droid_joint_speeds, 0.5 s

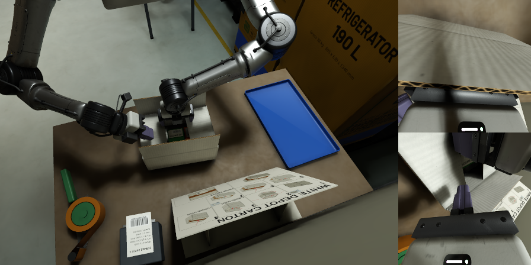R joints 24 42 -44 111 72 -63 51, 438 -129 170, 10 66 -74, 10 74 67, 0. L joints 70 12 -107 97 78 -74 80, 379 -21 126, -17 3 -98, 15 99 0, 94. Torso joints 480. Base. Camera 820 -102 808, -46 18 -87, 33 94 2

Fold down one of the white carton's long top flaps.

[0.31, -0.04, 0.09, -0.21, 0.25, -0.24, -0.09, 1.00, 0.00, 0.00, 0.00, 0.00, 0.00, 0.00, 0.00, 0.00, 0.000, 0.000, 0.000, 0.000]
